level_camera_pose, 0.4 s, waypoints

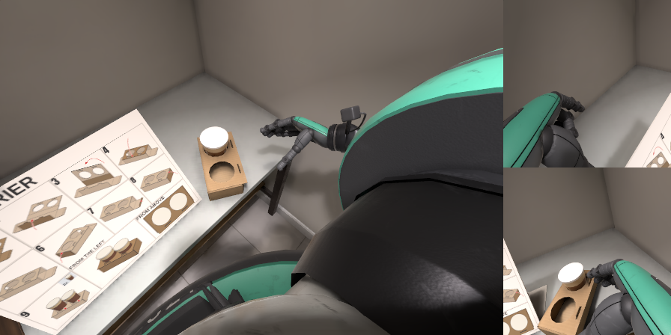R 65 411 337, -78 57 -23, -30 -2 95, 96, tips 15 -11 123, 21 105 124, 4 105 126, -13 106 121, -28 104 103. L -428 256 230, 31 92 23, 37 11 -92, 72, tips 16 13 123, 15 -105 124, 6 -43 74, -10 -40 66, -22 -39 60. Base. Head -36 54. Camera 593, 2 83 56, 100 -3 0
R516603334422557477470498595096t500500500i500500500m500500500r500500500l500500500 L393564307531592523537511408072t500500500i500500500m500500500r500500500l500500500 B500500500 E500500

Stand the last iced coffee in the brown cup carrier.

Li500501500r500500499 B474573383
